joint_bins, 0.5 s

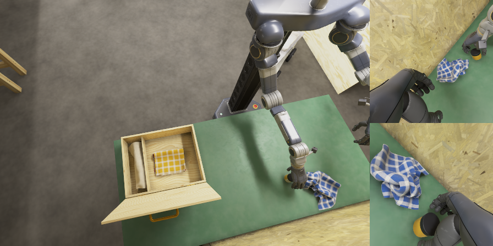R joints -19 42 22 50 -9 -53 -9, 665 -104 904, -1 0 -100, 99 15 -1, 71, tips 15 4 124, 21 90 125, 4 91 125, -13 90 122, -27 91 108. L joints 40 58 -57 97 46 -86 15, 554 168 1123, 0 0 -100, -94 33 0, 46, tips 15 -16 124, 21 -77 125, 4 -77 125, -13 -78 122, -28 -80 109. Torso joints 712. Base. Camera 672 -732 2060, -38 9 -92, 24 97 0

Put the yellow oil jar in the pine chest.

129 128 128 120 128 136 128 175 128 132 128 128 124 128 128 125 128 128 125 128 128 123 129 128 128 128 128 128 128 128 123 128 128 128 128 128 128 128 128 128 128 128 128 128 128 128 128 128 128 128
